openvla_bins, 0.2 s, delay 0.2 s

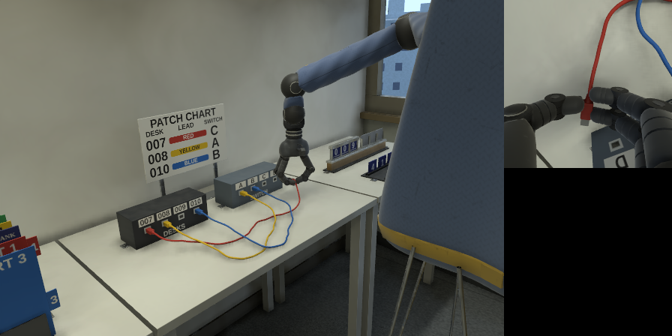R 159 57 1456, 4 95 31, -97 11 -21, 6, tips 0 -16 159, 15 11 159, -15 14 160. Base. Camera 565, -5 -95 -31

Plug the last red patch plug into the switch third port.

108 133 126 126 89 116 0 128 128 128 128 128 128 128 128 128 128 128 128
